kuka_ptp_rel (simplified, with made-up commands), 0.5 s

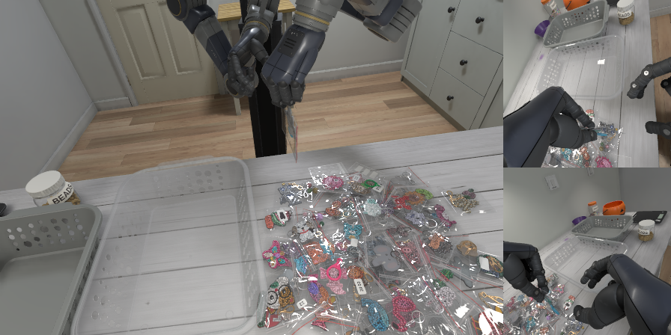R joints -58 42 10 103 -55 -94 94, 508 56 235, 66 43 -61, 55 -84 0, 36, tips 15 21 125, 24 72 126, 6 73 125, -10 40 66, -21 39 60. L joints 23 87 -56 61 80 -94 -6, 586 113 234, -23 4 -97, -71 68 20, 0, tips 13 -35 126, 18 -50 125, 6 -44 68, -10 -41 60, -21 -40 54. Torso joints 539. Camera 1081 134 502, -74 -16 -65, -11 99 -11

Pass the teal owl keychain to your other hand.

R: GRIP(35.9)
L: PTP_REL {A1 1.11, A2 -0.86, A3 0.84, A4 4.54, A5 -1.34, A6 0.91, A7 9.18}
